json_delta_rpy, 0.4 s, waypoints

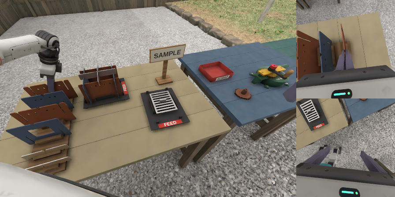R 394 -286 1170, 0 0 -100, 0 -100 0, 128. L 474 625 903, -22 35 -91, 84 54 1, 3. Head 15 48. Camera 146 20 1354, 65 17 -74, 26 -97 0

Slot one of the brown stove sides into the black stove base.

{"right": {"position": {"x": -0.1, "y": 0.1, "z": 0.0}}, "left": {"position": {"x": 3.9, "y": -16.3, "z": 139.0}, "rotation": {"roll": 0.1, "pitch": 0.3, "yaw": -2.3}, "grip": 0.00}}
